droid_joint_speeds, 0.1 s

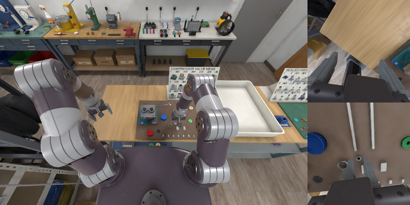R joints -2 37 43 91 -1 9 0, 396 -176 54, -1 0 -100, 5 -100 0, 23. L joints 25 14 30 108 0 27 4, 364 332 216, 1 0 -100, 49 -87 0, 94. Torso joints 856. Base. Head 0 55. Camera 15 1 861, 57 0 -82, 0 -100 0

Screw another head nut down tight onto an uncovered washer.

[-0.01, 0.10, 0.06, -0.09, -0.01, -0.10, -1.29, 0.75, 0.00, 0.00, 0.00, 0.00, 0.00, 0.00, -0.01, 0.00, 0.000, 0.000, 0.000, 0.00, 0.00, 0.00]
